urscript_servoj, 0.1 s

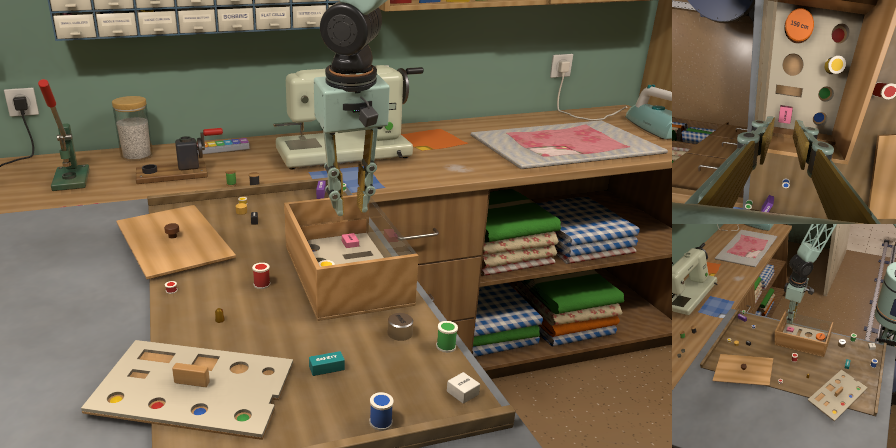R joints 48 43 109 -13 25 -127, 506 -584 123, -3 -11 -99, 100 0 -3, 35. Torso joints 238. Camera 826 510 622, -23 -87 -44, -97 26 0
servoj([0.8439, 0.7451, 1.9100, -0.2309, 0.4372, -2.2134])
rq_move(204)
set_torso([0.238])

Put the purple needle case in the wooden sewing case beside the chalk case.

servoj([0.8723, 0.7357, 1.8411, -0.1843, 0.5254, -2.2551])
